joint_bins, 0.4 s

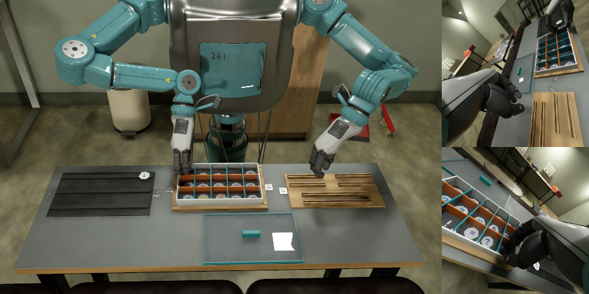R joints 92 37 -109 132 34 -92 114, 430 -140 41, 2 0 -100, 98 -21 2, 32, tips 15 24 124, 24 70 125, 7 70 125. L joints 59 48 -42 106 73 -74 -7, 528 202 118, 0 0 -100, -64 77 0, 12, tips 13 -33 124, 21 -61 125, 4 -61 125. Torso joints 255. Base. Camera 1209 -75 784, -75 3 -66, 3 100 1

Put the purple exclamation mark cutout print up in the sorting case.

137 163 122 139 121 159 94 85 128 128 128 128 128 128 128 128 128 128 128 128 128 128 128 128 34 128 128 128 128 128 128 128 128 128 128 128 128 128
